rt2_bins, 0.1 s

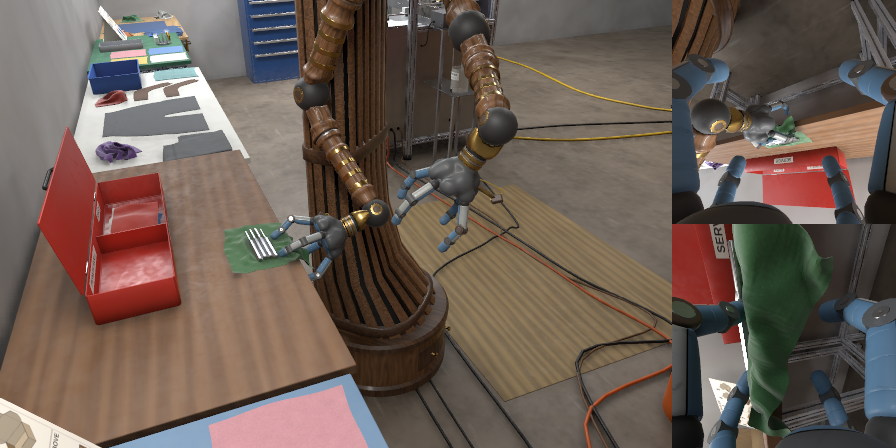R -31 -559 818, -65 -71 -27, 65 -33 -68, 110, tips 0 -65 179, 65 0 179, 0 65 179, -65 0 179. L 331 -480 983, -50 -14 -86, 78 -51 -37, 160, tips 0 89 179, 90 0 179, 0 -90 179, -90 0 179. Base. Camera 654 -1505 1599, -42 75 -51, 88 47 -3

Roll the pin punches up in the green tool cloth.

0 128 128 127 128 128 128 111 128 128 128 128 128 128 128 128 128 128 128 128 128 128 128 128 128 128 47 128 128 128 128 128 128 128 128 128 128 128 128 128 128 128
